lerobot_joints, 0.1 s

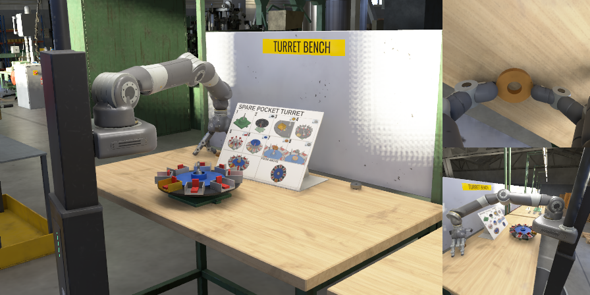R joints -26 80 32 42 -54 77 -114, 656 456 872, -2 2 -100, -76 64 3, 42, tips 0 -36 159, 30 112 167, 0 29 160, -30 114 165. Torso joints 862. Base. Camera -401 -1625 1450, 44 87 -23, 89 -46 -3
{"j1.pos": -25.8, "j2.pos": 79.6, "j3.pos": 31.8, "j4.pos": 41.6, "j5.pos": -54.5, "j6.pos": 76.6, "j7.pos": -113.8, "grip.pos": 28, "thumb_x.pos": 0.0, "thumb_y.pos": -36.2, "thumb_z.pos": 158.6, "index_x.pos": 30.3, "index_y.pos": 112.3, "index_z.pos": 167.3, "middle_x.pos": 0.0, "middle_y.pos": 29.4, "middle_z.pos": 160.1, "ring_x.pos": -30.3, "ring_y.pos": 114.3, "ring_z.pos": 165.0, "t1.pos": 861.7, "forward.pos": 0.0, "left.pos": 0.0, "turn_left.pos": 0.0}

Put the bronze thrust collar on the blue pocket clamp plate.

{"j1.pos": -25.7, "j2.pos": 79.1, "j3.pos": 31.8, "j4.pos": 42.0, "j5.pos": -54.4, "j6.pos": 76.8, "j7.pos": -113.8, "grip.pos": 18, "thumb_x.pos": 0.0, "thumb_y.pos": -28.3, "thumb_z.pos": 154.8, "index_x.pos": 30.3, "index_y.pos": 109.2, "index_z.pos": 169.1, "middle_x.pos": 0.0, "middle_y.pos": 17.8, "middle_z.pos": 155.1, "ring_x.pos": -30.3, "ring_y.pos": 106.3, "ring_z.pos": 170.0, "t1.pos": 861.8, "forward.pos": 0.0, "left.pos": 0.0, "turn_left.pos": 0.0}
